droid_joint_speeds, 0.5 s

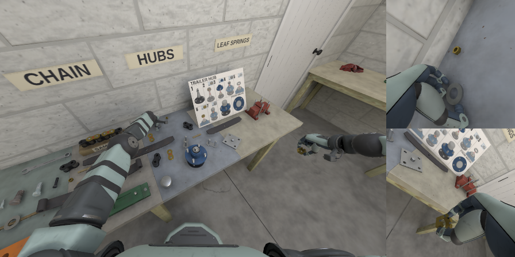R joints 168 96 33 101 74 1 -92, 438 -470 169, -1 0 -100, 98 18 -1, 12, tips 12 23 104, 12 57 105, 5 38 53, -8 36 47. L joints 84 6 30 23 24 -18 -26, 727 243 -1, -1 -1 -100, -99 -16 1, 29, tips 13 -11 91, 13 -68 91, 5 -37 62, -8 -34 56. Torso joints 766. Base. Camera 134 -1 647, 66 1 -75, 1 -100 0

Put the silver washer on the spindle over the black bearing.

[0.00, 0.00, 0.00, 0.00, 0.00, 0.00, 0.00, 1.00, 0.000, 0.000, 0.000, 0.000, 0.000, 0.000, 0.000, 0.000, 0.000, 0.000, 0.000, 0.000, 0.04, 0.03, 0.03, 0.09, 0.01, 0.05, -0.01, 0.65, 0.000, 0.000, 0.000, 0.000, 0.000, 0.000, 0.000, 0.000, 0.000, 0.000, 0.000, 0.000, 0.000, 0.000, 0.000, 0.000]
